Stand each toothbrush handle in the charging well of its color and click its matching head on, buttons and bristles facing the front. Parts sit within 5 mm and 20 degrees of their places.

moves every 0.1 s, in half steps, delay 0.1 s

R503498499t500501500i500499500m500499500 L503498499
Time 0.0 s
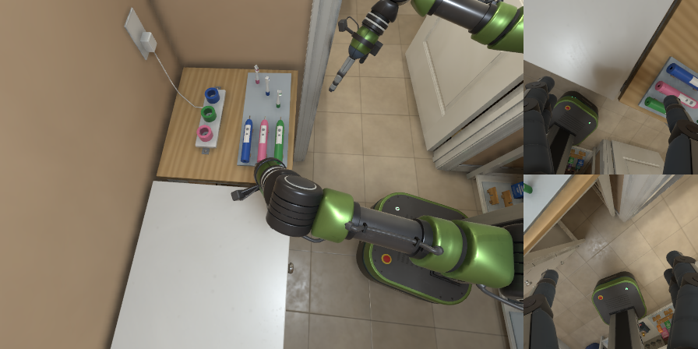C569 R552659389486599505564505577126t500425646i512574647m488574647e646604356 L491650291488599506469491595126t500575645i512426647m488426647e587596248

R511496483496504499500t500509500i500491500m500491500 L502488507501502503500
R524494460491512496500t500512500i500488500m500488500 L498472521502504507500
R547486448483526495500t500511500i500489500m500489500 L496452537504506512500
R569478452475538492500t500510499i500490499m500490499 L495434552504508517500
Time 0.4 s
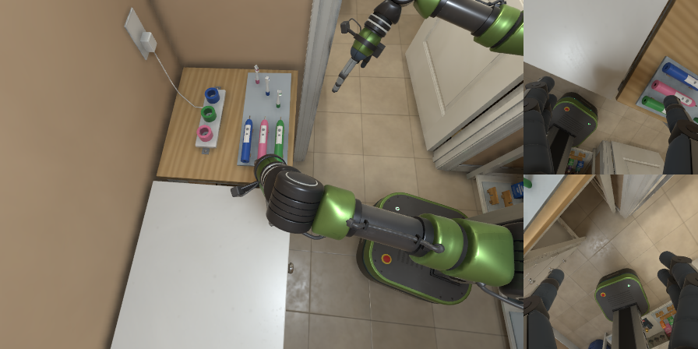C569 R554659385488599502567507574112t500435646i512564647m488564647e647605355 L491648294486599506471490595126t500575645i512426647m488426647e587596249

R584472478469546492500t500511500i500489500m500489500 L496422559507510520500
R590468508465550490500t500511500i500489500m500489500 L498416564506510522500
R591468532462552492500t500512500i500488500m500488500 L502416565507510520500
R591466547462552492500t500511500i500489500m500489500 L505416564507510520500
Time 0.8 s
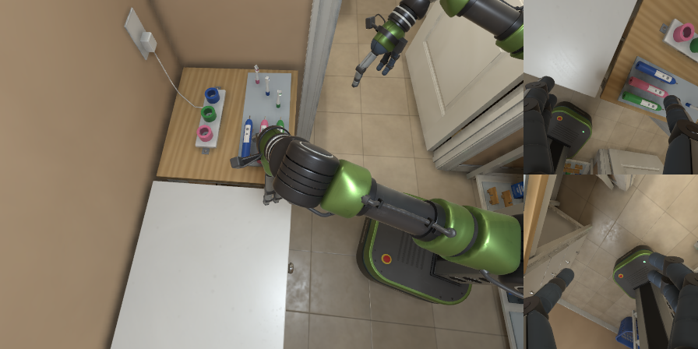C569 R568654381491599486585515550087t500447646i512551647m488551647e659609350 L490634304475596511478483596126t500575645i512426647m488426647e588596252

R591466551462552492500t500511500i500489500m500489500 L508424557508510518500
R592464550462552492500t500511500i500488500m500488500 L509436547507510516500
R593466543463552490500t500512500i500488500m500488500 L508456529504506510500
R591464541465552490500t500512500i500488500m500488500 L506476513
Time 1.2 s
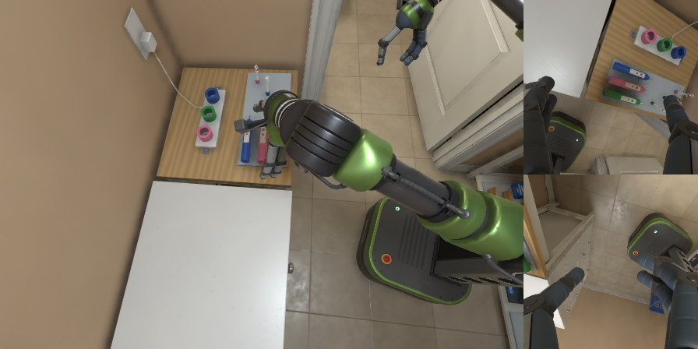C569 R584648390487593467597519516060t500460646i512538647m488538647e667611349 L491622314466593517486477596126t500575645i512426647m488426647e589596255

R591464536465552490500i500493500m500493500 L503490503
R589464535465552490500t500512497i500490498m500490498
R581468530469546492500t500504500i500496500m500496500 L501498498
R569474527474538494500t500511497i500491498m500491498
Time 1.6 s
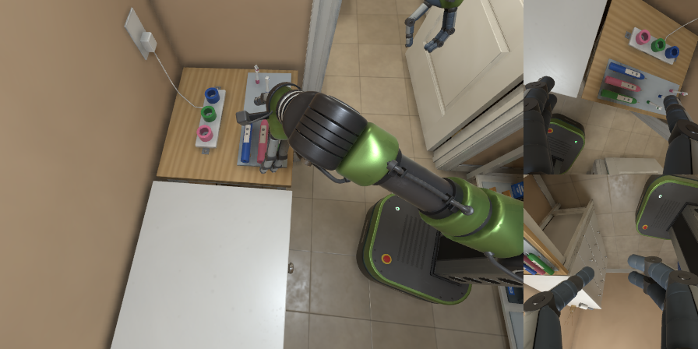C569 R600641396478585452597514480036t500473645i512527646m488527646e672611346 L491620315465592518486476596126t500575645i512426647m488426647e590596255

R548482519483526495500t500522492i500482495m500482495
R527490508t500506499i500495499m500495499
R510494502496504499500t500492503i500505502m500505502
R503498499
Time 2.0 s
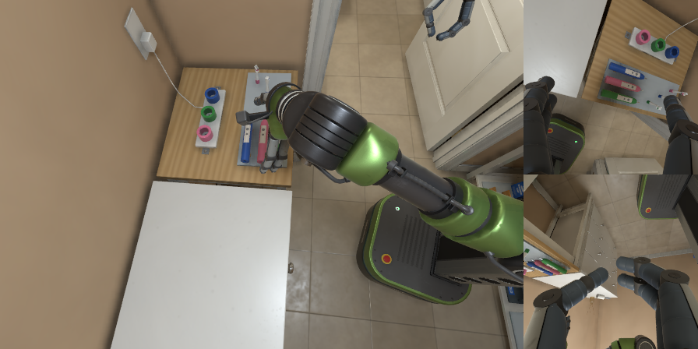C569 R608638399473581448593509465012t500487641i512516644m488516644e674612345 L491620315465592518486476596126t500575645i512426647m488426647e589596255

hold
hold
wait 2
R503498497 L503496497
hold
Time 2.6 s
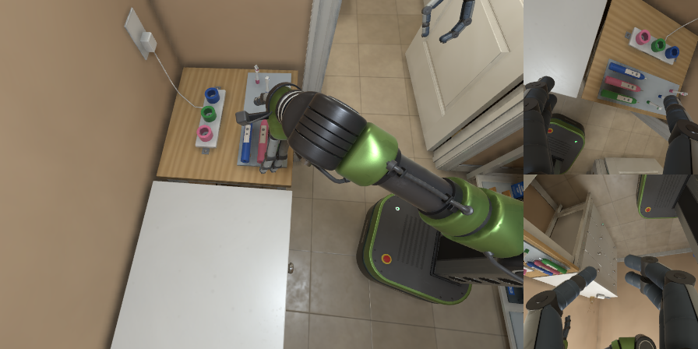C569 R608638399473580447593509465033t500474646i512525647m488525647e674612345 L491620315465592518486476596126t500575645i512426647m488426647e589596255

hold
L503498497
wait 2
B501501500
B505504503
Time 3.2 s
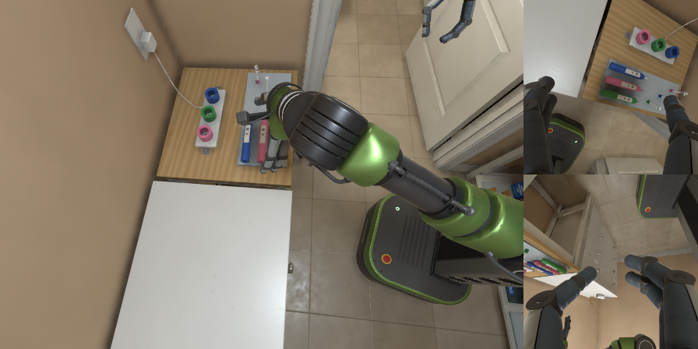C569 R608638399473580447593509465034t500474646i512525647m488525647e674612345 L491620315465592518486477596126t500575645i512426647m488426647e590596255

B513510508
B522517513
B530523518
B537529522
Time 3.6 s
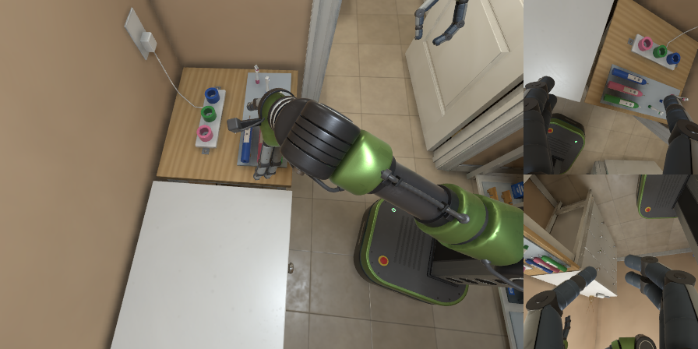C569 R600638396474580446594509467034t500474646i512525647m488525647e666612343 L486619310464592516484477596126t500575645i512426647m488426647e584596251

B543533525
B547537528
B549539530
R505496498 L505496498 B550540531
